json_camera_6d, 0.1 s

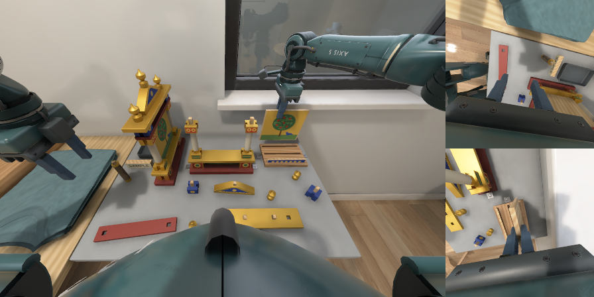R 208 -128 548, 0 70 72, -1 -72 70, 7. L -328 35 332, 0 70 71, -1 -71 70, 48. Base. Head 0 46. Camera 492, 0 -70 -72
{"right": {"position": [0.208, -0.128, 0.548], "rotation": [-1.000, 0.007, -0.006, -0.010, -0.716, 0.698], "gripper": 0.007}, "left": {"position": [-0.328, 0.035, 0.332], "rotation": [-1.000, 0.012, -0.008, -0.014, -0.713, 0.701], "gripper": 0.048}, "base": [0.000, 0.000, 0.000], "head": [-0.001, 0.798]}

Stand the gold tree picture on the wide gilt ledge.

{"right": {"position": [0.171, -0.147, 0.516], "rotation": [-1.000, 0.007, -0.006, -0.010, -0.716, 0.698], "gripper": 0.000}, "left": {"position": [-0.328, 0.034, 0.332], "rotation": [-1.000, 0.012, -0.008, -0.014, -0.714, 0.700], "gripper": 0.048}, "base": [0.000, 0.000, 0.000], "head": [-0.001, 0.798]}
